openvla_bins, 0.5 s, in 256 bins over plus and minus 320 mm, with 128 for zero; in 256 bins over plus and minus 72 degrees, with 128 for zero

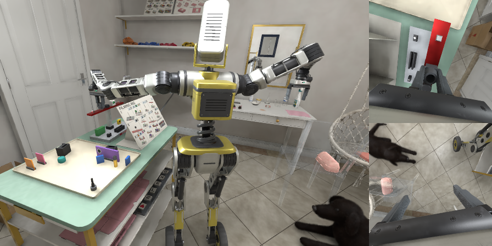R 737 -164 1095, -4 93 37, -99 1 -13, 110. L -579 -120 1144, -5 93 37, -96 -14 23, 27. Base. Camera 560, 4 -93 -37

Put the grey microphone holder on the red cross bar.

128 128 128 128 128 128 255 128 131 129 128 128 128 1 128 128 128
